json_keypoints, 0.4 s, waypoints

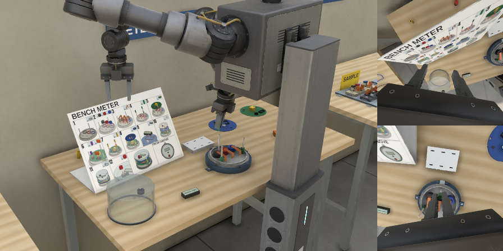R 254 -16 142, 17 3 -98, 21 -98 0, 11. L 430 341 317, 0 0 -100, -71 -71 0, 60. Base. Camera -711 1223 893, 61 -67 -43, -74 -68 1
{"right": {"points": [233.3, -19.7, 260.3, 250.6, -0.6, 142.1, 257.1, -30.9, 142.2]}, "left": {"points": [430.1, 340.7, 437.3, 402.1, 312.6, 317.1, 458.6, 369.2, 317.4]}, "base": [0.0, 0.0, 0.000]}

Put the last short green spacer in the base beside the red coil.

{"right": {"points": [226.6, -20.2, 254.4, 244.7, -7.0, 136.1, 248.7, -26.6, 136.2]}, "left": {"points": [431.2, 339.6, 437.4, 402.9, 312.3, 317.1, 459.7, 368.7, 317.6]}, "base": [0.6, 0.0, -0.001]}
